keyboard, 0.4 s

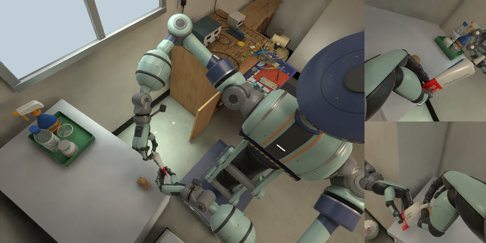R -55 750 251, 38 87 -32, -39 -16 -91, 2, tips 18 34 107, 20 56 107, 7 45 63, -10 43 56. L -11 834 209, -31 41 86, 89 -20 42, 7, tips 15 -35 125, 21 -57 126, 4 -57 125, -13 -53 122. Camera 1785, 7 88 47, 100 -8 0

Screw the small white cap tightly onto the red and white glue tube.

R> d1 f2 i11 e24 l9 x2 L> x7
